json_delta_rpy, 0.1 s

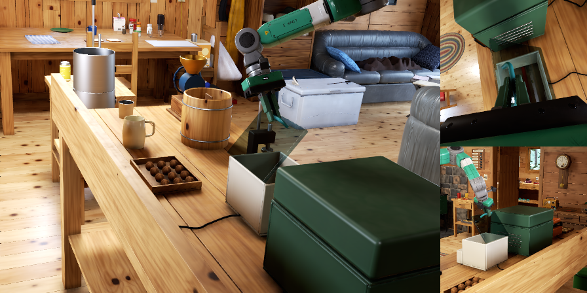R 62 -514 317, 56 -17 -81, -52 -83 -18, 10. Base. Camera 709 -1831 751, -49 80 -34, 83 55 8

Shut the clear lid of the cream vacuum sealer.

{"arm": {"position": {"x": 8.3, "y": 13.8, "z": -14.0}, "rotation": {"roll": -1.4, "pitch": 0.8, "yaw": 0.2}, "grip": 0.06}}
